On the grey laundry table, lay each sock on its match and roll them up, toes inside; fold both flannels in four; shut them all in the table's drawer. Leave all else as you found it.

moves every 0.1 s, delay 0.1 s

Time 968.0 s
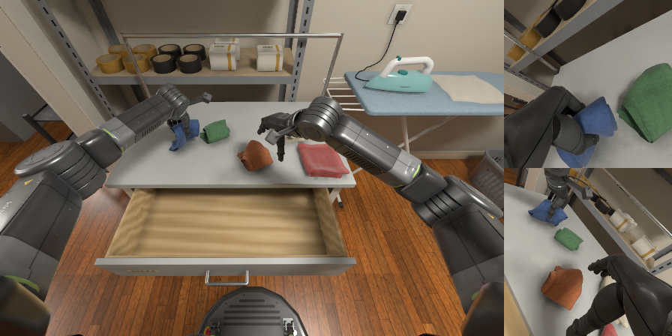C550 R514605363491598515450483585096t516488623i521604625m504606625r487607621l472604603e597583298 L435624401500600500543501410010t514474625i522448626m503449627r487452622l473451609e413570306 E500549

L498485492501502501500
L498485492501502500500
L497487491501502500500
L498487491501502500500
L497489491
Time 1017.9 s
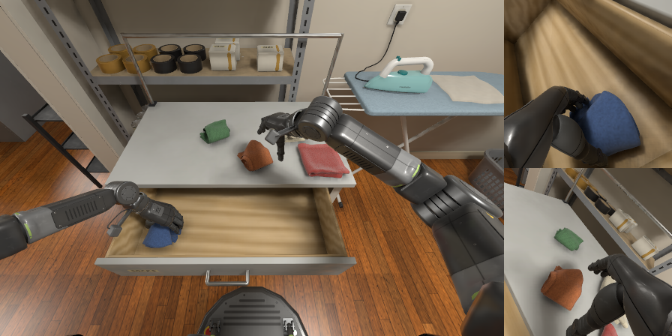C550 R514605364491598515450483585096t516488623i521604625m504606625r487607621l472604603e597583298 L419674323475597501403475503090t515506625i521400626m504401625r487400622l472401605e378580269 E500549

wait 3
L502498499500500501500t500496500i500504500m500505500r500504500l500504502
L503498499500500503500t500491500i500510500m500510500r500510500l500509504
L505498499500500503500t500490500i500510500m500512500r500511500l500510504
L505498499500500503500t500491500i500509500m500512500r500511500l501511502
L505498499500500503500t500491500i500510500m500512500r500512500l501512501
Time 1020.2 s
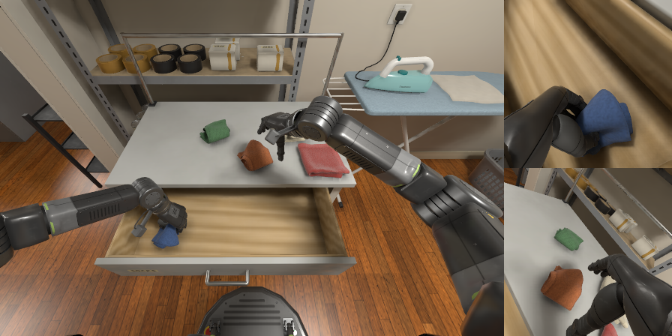C550 R514604364491598515450483585096t516488623i521604625m504606625r487607621l472604603e597583298 L425674322452588501412452503019t516473623i521438624m504439625r487442622l472440609e383581276 E500549

L507499499500500511500t499500501i500501501
L506500499500500511500r500501500
L505500499500500508500i500502500m500502500r500502500l500502500
Lt500497500r500503500l500503500
Li500502500
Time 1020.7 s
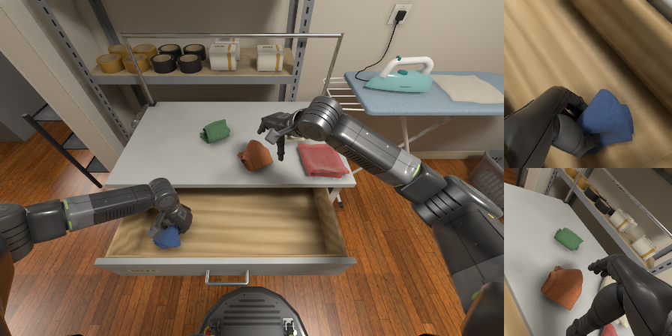C550 R514604364491598515450483585096t516488623i521604625m504606625r487607621l472604603e597583298 L427674322439579502421439503021t515475625i521438625m504439625r487444622l472442609e387583281 E500549

Li500502500m500502500
Lr500502499l500501500
Lt500497499i500503499m500503500l500501500
Li500503500l500501500
Lr500501500l500501500
hold
Lt500496500m500502500r500501500l500501500
Lr500501500
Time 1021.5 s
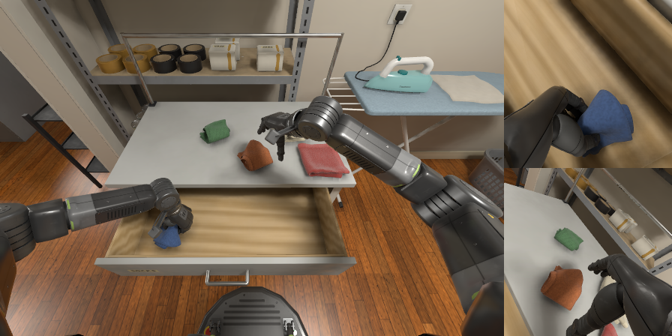C550 R514604364491598515450483585096t516488623i521604625m504606625r487607621l472604603e597583298 L427674322438579502421438503018t516475625i521441626m504443626r487448621l472446609e388583281 E500549

Li500502499l500501500
Lt500495499i500503499m500502499r500502500l500502500
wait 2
L497499499m500502500
L494499499
L491499499
L490499500
L488499500
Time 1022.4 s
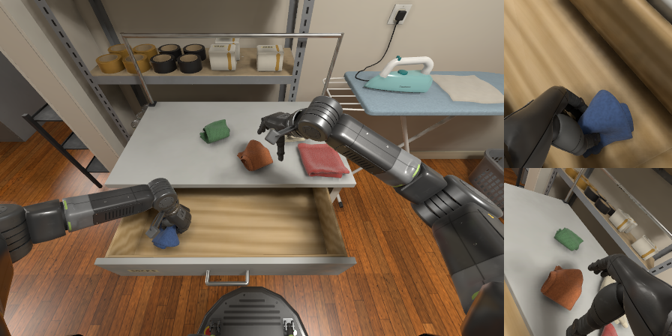C550 R514604364491598515450483585096t516488623i521604625m504606625r487607621l472604603e597583298 L425674322438579502421438503017t516474625i521441626m504444626r487449622l472448609e387582280 E500549

L488498499
L488498499
L489499499t499495499
L490499500
L492499499
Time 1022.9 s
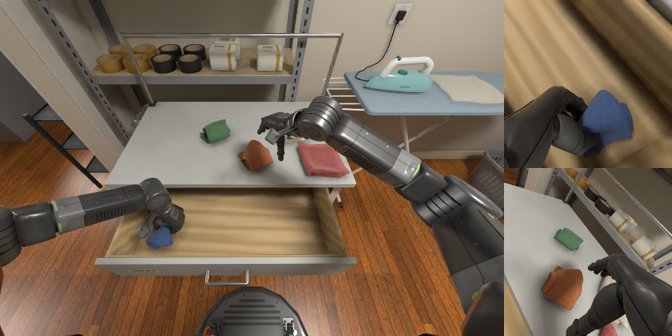C550 R514604364491598515450483585096t516488623i521604625m504606625r487607621l472604603e597583298 L420674322438579502421438503017t516474625i521441626m504444626r487449622l472448609e384581278 E500549

hold
L499499499
hold
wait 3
L500497499500500496500t499498500i500499500m500498500r500497501l499496501
L500495498500500493500t499506500i500489501m500487501r500488501l498484502
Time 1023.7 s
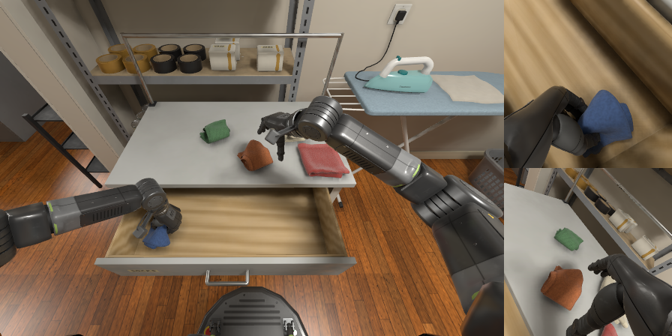C550 R514604364491598515450483585096t516488623i521604625m504606625r487607621l472604603e597583298 L418674322438579502421438503017t516474625i521441626m504444626r487449622l472448609e383581277 E500549

L500495498500500489500t499514500i500478500m500479500r499470501l499475501
L502497498500500488500t500515499i500479499m500477499r500475500l500475500
L503498499500500488500i500486499r501486499l502483498
L504498500500500490500r501491499l502490498
L505498500499500492500
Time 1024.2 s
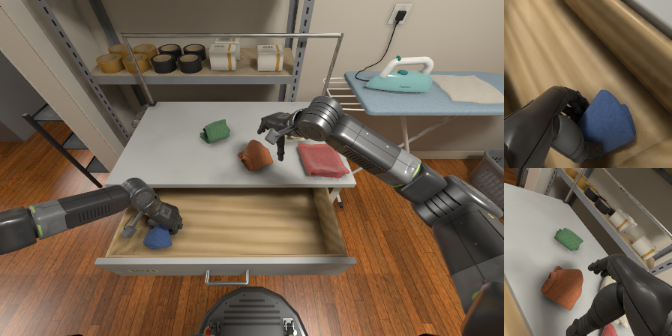C550 R514604364491598515450483585096t516488623i521604625m504606625r487607621l472604603e597583299 L419673322453588502412453503058t515490624i521417625m503417626r487421622l472417610e380579273 E500549

L505498499499500492500r500496499
L504498499500500493500
L504499499500500494500
L505498499500500495500
L506499499500500495500
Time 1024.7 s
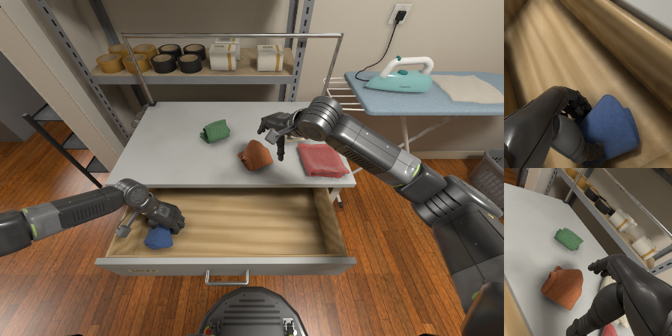C550 R514604364491598515450483585096t516488623i521604625m504606625r487607621l472604603e597583298 L421673322464593501407464503060t515491624i521416626m503416626r488416621l472414609e379579271 E500549

L505498499500500495500
L504499499500500496500
L504499499
L503498499500500499500
L504493499
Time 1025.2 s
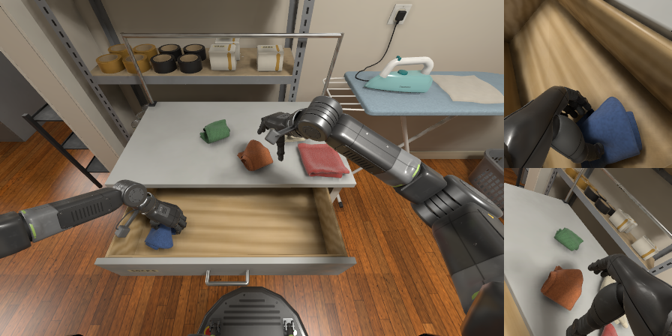C550 R514604364491598515450483585096t516488623i521604625m504606625r487607621l472604603e597583299 L423673322470595501405470503060t515491624i521416626m503416626r488416621l472414609e379580270 E500549

L504488499
L505484499e497491501
L505482499
L505479499500500499500
L505477498500500497500
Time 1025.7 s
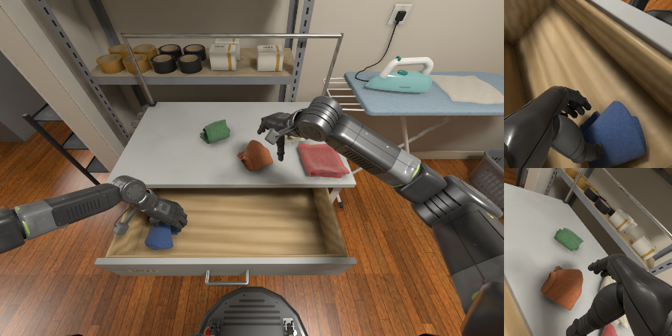C550 R514605364491598515450483585096t516488623i521604625m504606625r487607621l472604603e597583299 L425667322470596501405470503060t515491624i521416626m503416626r488416621l472414609e378577270 E500549

L504474499500500497500
L504473499500500497500
L504473499500498496500
L505474499500495496500
L505474501501492495500
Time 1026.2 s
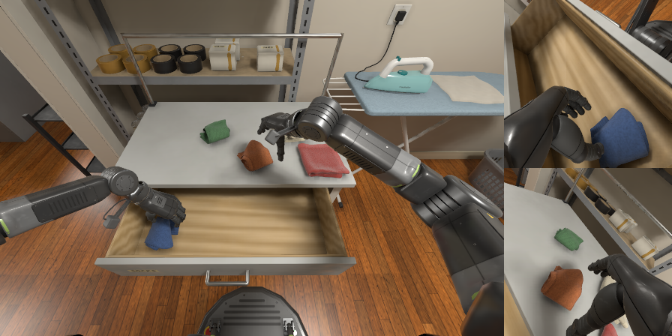C550 R514605364491598515450483585096t516488623i521604625m504606625r487607621l472604603e597584298 L427655322476597501403476502060t515491624i521416626m503416626r488416621l472414609e375573268 E500549

L507474501501491495500
L506476501501490494500
L508476502500490494500
L507477503500490494500
L508477504501490495500
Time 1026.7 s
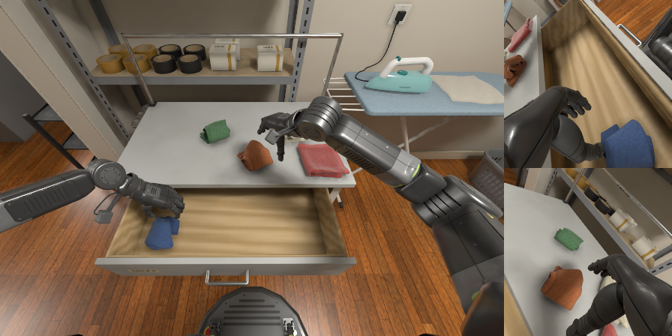C550 R514605364491598515450483585096t516488623i521604625m504606625r487607621l472604603e597584299 L430644323485599499402485486060t515491624i521416626m503416626r488416621l472414609e372569263 E500549

L508479503501491495500
L508480503501491496500
L508483503501492496500
L507485503501492496500
L507487503500494496500
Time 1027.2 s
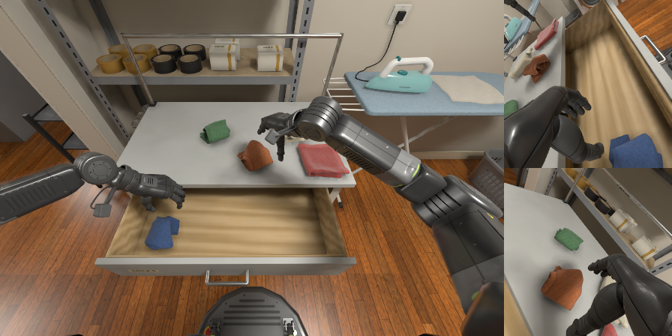C550 R514605364491598515450483585096t516488623i521604625m504606625r487607621l472604603e597584299 L434635325493600499404493472060t515491624i521416626m503416626r488416621l472414609e370566261 E500549

L506488502500495497500
L504492501500497498500
hold
L501499499
hold
hold
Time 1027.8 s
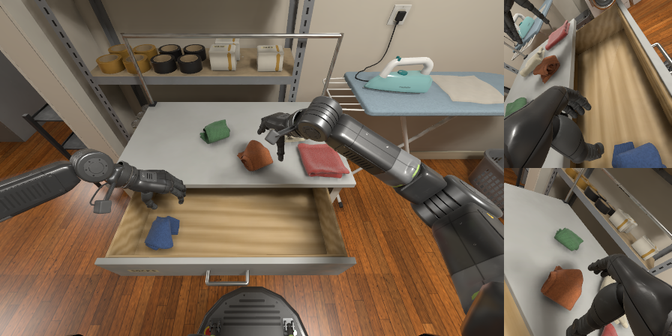C550 R514605364491598515450483585096t516488623i521604625m504606625r487607621l472604603e597584299 L436632326497600498406496466060t515491624i521416626m503416626r488416621l472414609e370565260 E500549

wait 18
L502494502501497500500t500504500i500495500m501495500r500495500l501498500
L503490505501494499500t500510500i500490500m501490500r500490500l500493499
L505485507502492498500m500491500r500491500e498493499
L505485507502492498500l500496499
L505483508502491498500l500497499
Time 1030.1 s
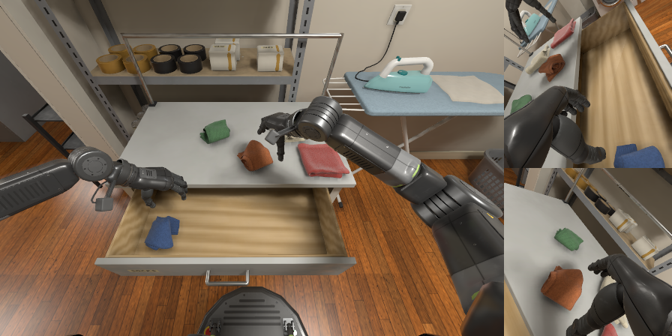C550 R514605364491598515450483585096t516488623i521604625m504606625r487607621l472604603e597583299 L437629327498600499408498460077t515499624i521407626m504407626r487407621l472407608e369564260 E500549

L506483509501490498500
L506481511502489498500
L507481512502489498500
L507481512502488497500
L508483512502488497500
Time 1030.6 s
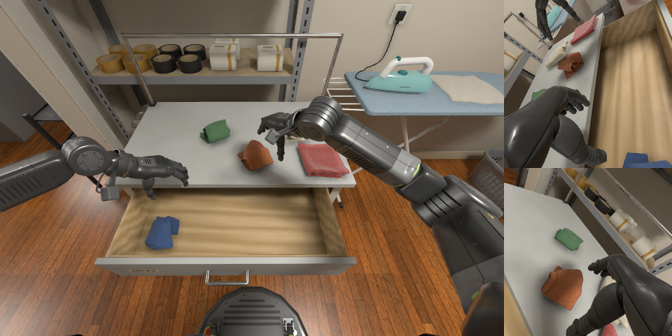C550 R514604364491598515450483585096t516488623i521604625m504606625r487607621l472604603e597583299 L439621333501600502416502445080t515501624i521406626m504406626r487406621l472405607e369562260 E500549

L508484514502487497500
L508485515502487497500
L509488516503486497500
L509490517503486497500
L510493518503486498500
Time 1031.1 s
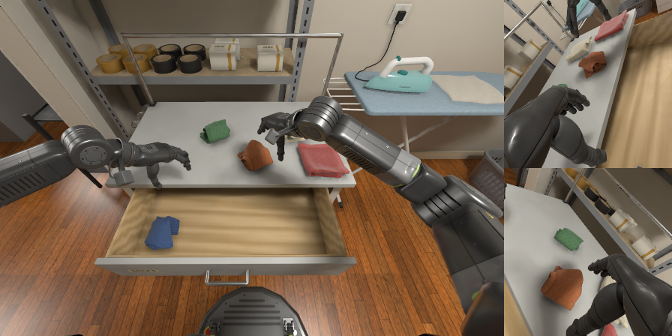C550 R514604364491598515450483585096t516488623i521604625m504606625r487607621l472604603e597583299 L442614340505600506430508429080t515501624i521406626m504406626r487406621l472405607e370562263 E500549

L510495518502485499500
L511496519503485499500
L510496520503484499500
L510496521503484499500
L511497522503484500500e514506522
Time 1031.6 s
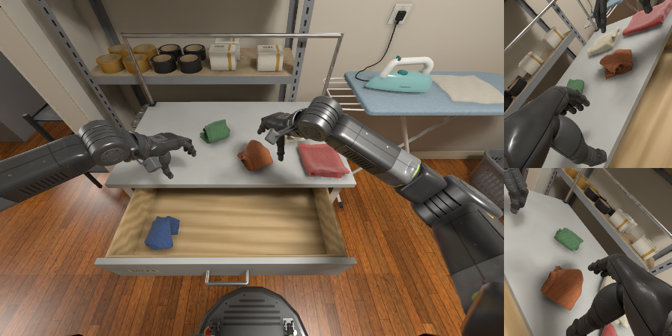C550 R514605364491598515450483585096t516488623i521604625m504606625r487607621l472604603e597583298 L447612350506599512450513415080t515501624i521406626m504406626r487406621l472405607e374565270 E500549

L511497523503485500500e515507522
L511497523503485499500
L511497523503484499500
L511497524503484499500
L512497524503484500500
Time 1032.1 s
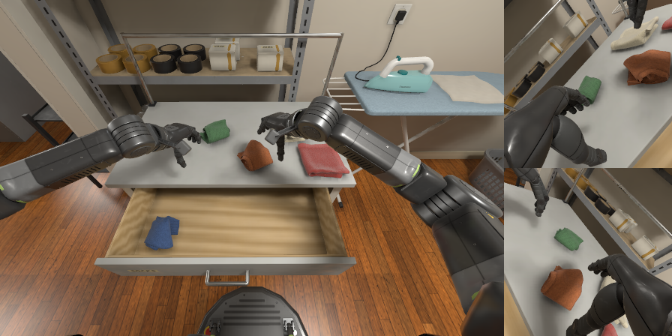C550 R514604364491598515450483585096t516488623i521604625m504606625r487607621l472604603e597583298 L451611361503598517474518405080t515501624i521406626m504406626r487406621l472405607e381569280 E500549

L512498524503485500500
L512498524503485500500
L511498524503486499500
L511498523503486499500
L511499522503486500500
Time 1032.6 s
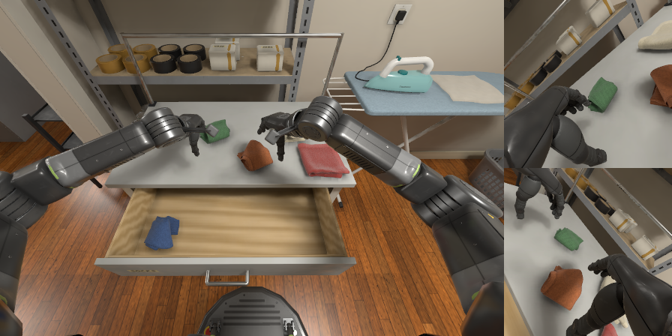C550 R514604364491598515450483585096t516488623i521604625m504606625r487607621l472604603e597583298 L456610374499598522499522402080t515501624i521406626m504406626r487406621l472405607e393574291 E500549

L511500522502487500500e528502520
L511501522502487500500
L511503522502487500500
L511506520502488501500
L510507519501489501500
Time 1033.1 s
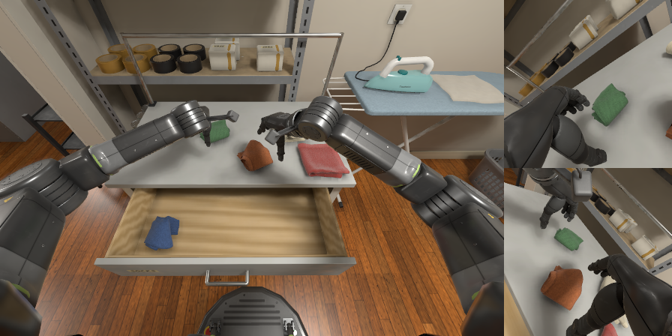C550 R514604363491598515450483585096t516488623i521604625m504606625r487607621l472604603e597583298 L461611385495597524520525405080t515501624i521406626m504406626r487405621l472405607e406576300 E500549

L509506518501490501500
L509506518501490500500
L509506516502491500500
L508506515502491500500
L507505513501493501500
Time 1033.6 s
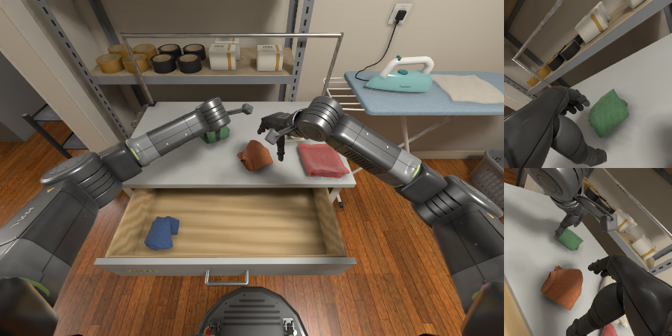C550 R514604363491598515450483585096t516488623i521604625m504606625r487607621l472604603e597583298 L465615394490596524536526411080t515501624i521406626m504406626r487405621l472405607e420577306 E500549

L504503508501495501500
hold
hold
hold
hold
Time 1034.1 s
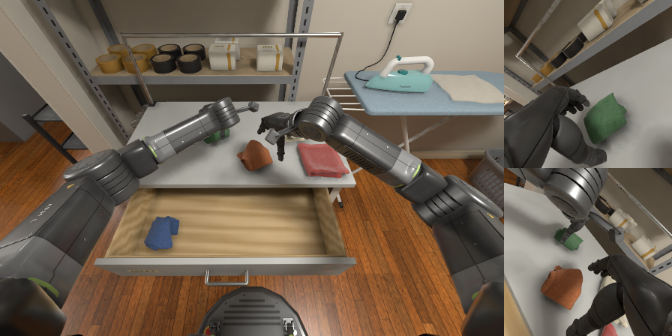C550 R514604363491598515450483585096t516488623i521604625m504606625r487607621l472604603e597583298 L467617398487596525542528414080t515501624i521406626m504406626r487405621l472405607e427578308 E500549

hold
hold
L499499499
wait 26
L499499502t500498500i500501500m500501500r500502500l500501500
L498501506t500494500i500504500m500505500r500506500l500504502
